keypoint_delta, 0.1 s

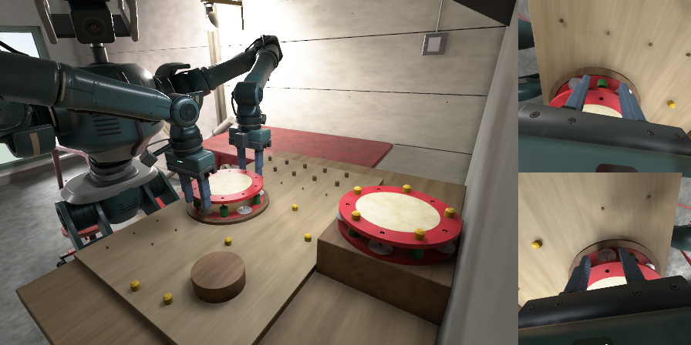R -156 308 572, 3 100 4, -80 0 60, 46. L -39 308 729, -3 100 -5, 80 0 -60, 46. Base. Camera 376, -2 40 92, 100 5 0

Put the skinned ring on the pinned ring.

R503504505501500507509500502 L497505497493500497500500491 B500500500
